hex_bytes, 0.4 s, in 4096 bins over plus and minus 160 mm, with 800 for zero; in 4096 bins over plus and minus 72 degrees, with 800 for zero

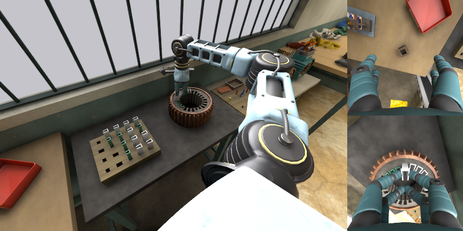R 34 432 574, -1 100 3, -6 -3 100, 10, tips 19 -12 131, 19 14 131, -19 4 131, -19 -7 131. L -539 304 -1, 0 100 0, 66 0 75, 112, tips 19 66 131, 19 -66 131, -19 -66 131, -19 66 131. Base. Head -49 46. Camera 591, 0 72 69, 100 0 0

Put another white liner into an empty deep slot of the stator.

8017F990A800800800FFF800800800800800800800800800800800800800800800800800800000800800800800800800800800800800800800800800800800800
